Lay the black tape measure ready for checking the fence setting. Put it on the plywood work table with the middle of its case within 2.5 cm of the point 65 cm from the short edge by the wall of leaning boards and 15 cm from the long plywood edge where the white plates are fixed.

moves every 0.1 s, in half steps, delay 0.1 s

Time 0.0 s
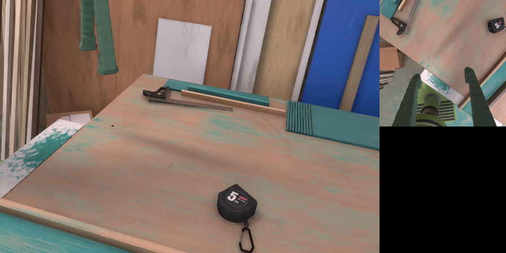C530 R454566435500600500549500413140e388413428

hold
R507502495502508499500
R521504487501518497500
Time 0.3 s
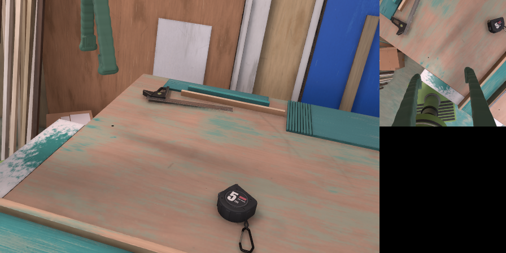C530 R454566435500600500548500412140e388413428

R538506477502526495500
R554508468502530495500
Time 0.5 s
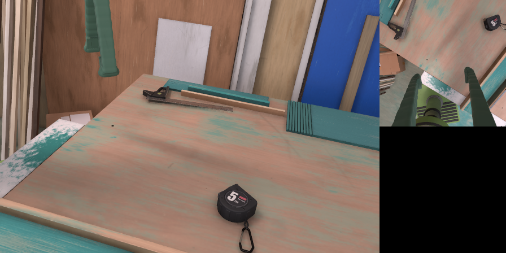C530 R458567433502600501538500407140e390414427

R565510459501530493500
R573514456501530493472
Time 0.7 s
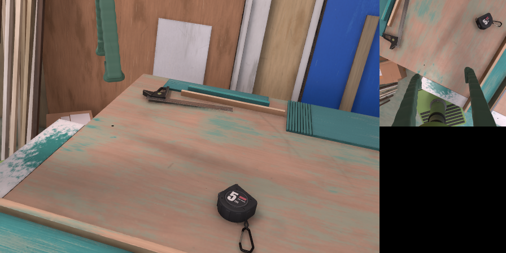C530 R465568428504600501527500404140e394417425

R574516455501532493500
R574516453499534492500
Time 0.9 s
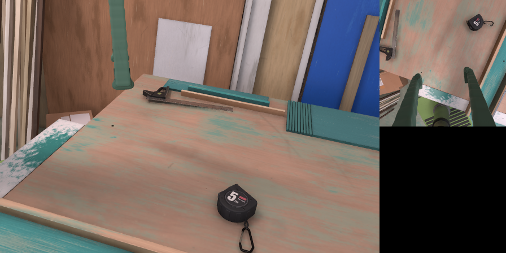C530 R473570423506600502515501401128e399420422

R574516453499534492500
R574518453499534492500
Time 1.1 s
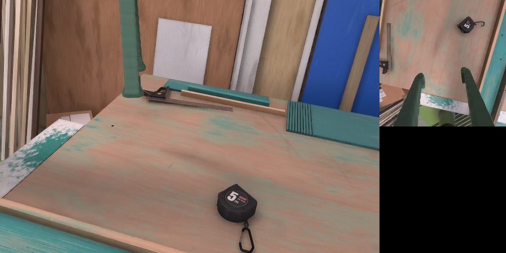C530 R479571419508600501505500400115e401422421

R574520453498536490500
R574520453498536490500
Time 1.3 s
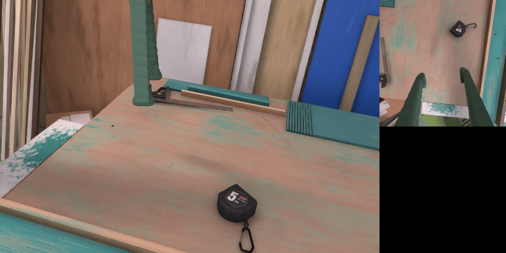C530 R487573414510600499492500400112e406426419

R573522456498536490500
R574524453496536491500
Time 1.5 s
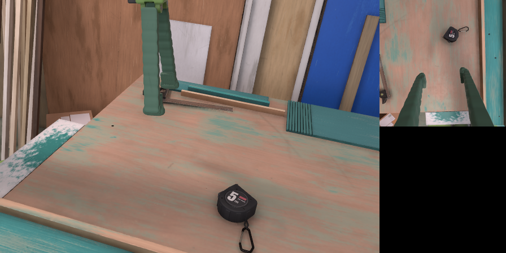C530 R495575409512599497478500402112e410431417

R574526453496534491500
R573528456496534491500
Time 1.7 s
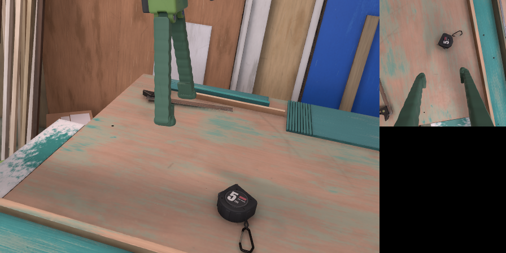C530 R504578404514599495465500406112e414436416

R571530457496534491500
R571534457494534492500
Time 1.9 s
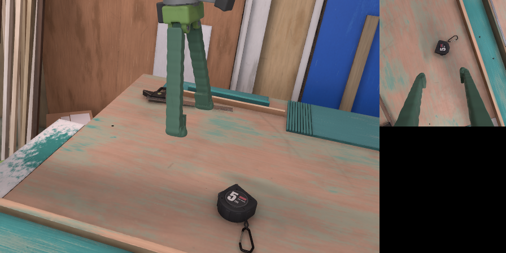C530 R511581399515598492453500412112e419443414

R570536455494532492500
R566540457494532492500
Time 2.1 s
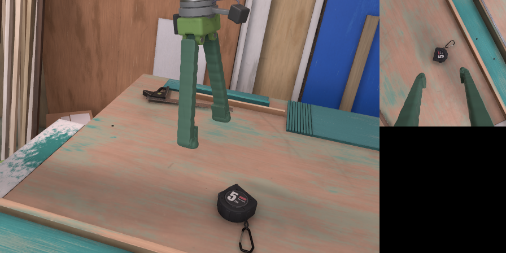C530 R519585394516598488442499419112e424450413

R565546459494532492500
R562554463494530492500
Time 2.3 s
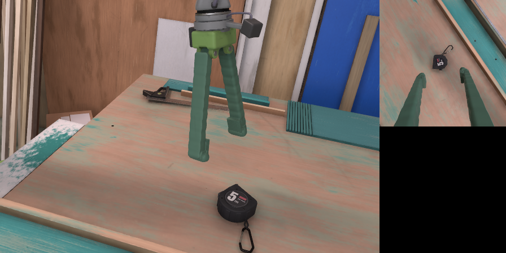C530 R526590389516597484432499426112e428459412

R552558469495526493500
R539558475495520493500
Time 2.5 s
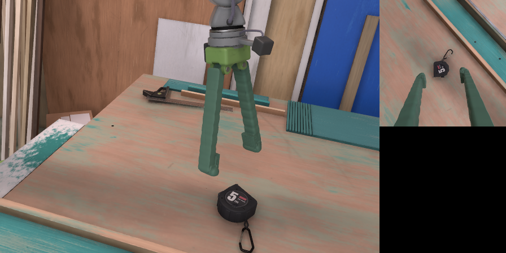C530 R533596385516597481424499435112e433470411

R528552484496514495500
R515544494
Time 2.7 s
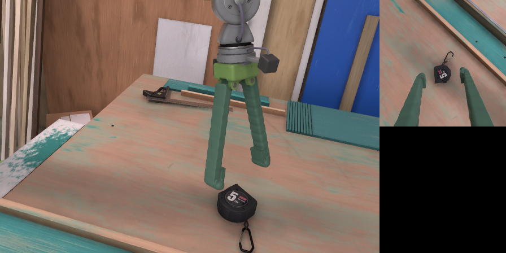C530 R537603382515597479419499441112e436485411

R508528499
R502510499
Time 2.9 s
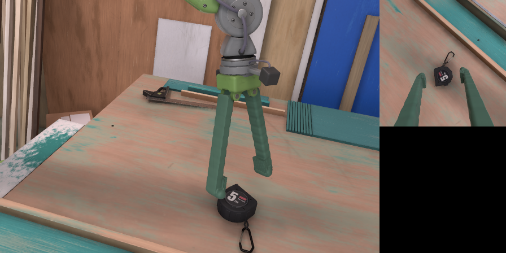C530 R537606382515596478419499442112e437488411

hold
hold
